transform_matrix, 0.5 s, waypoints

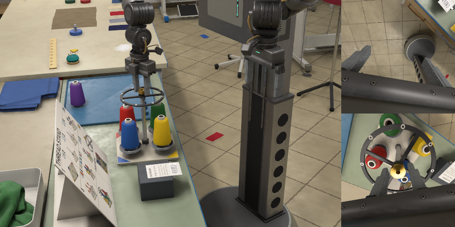R 500 -12 248, 0 0 -100, -32 95 0, 40. L 367 478 412, 0 0 -100, 0 -100 0, 110. Base. Camera 1231 1393 984, -46 -76 -47, -85 53 -3
right matrix: -0.947 -0.321 -0.002 0.500 -0.321 0.947 -0.004 -0.012 0.003 -0.003 -1.000 0.248; gripper: 0.040
left matrix: 1.000 0.000 0.000 0.367 0.000 -1.000 0.000 0.478 0.000 0.000 -1.000 0.412; gripper: 0.110
base: 0.000 0.000 0.000

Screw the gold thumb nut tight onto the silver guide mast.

right matrix: -0.736 -0.677 -0.001 0.501 -0.677 0.736 -0.005 -0.013 0.004 -0.003 -1.000 0.248
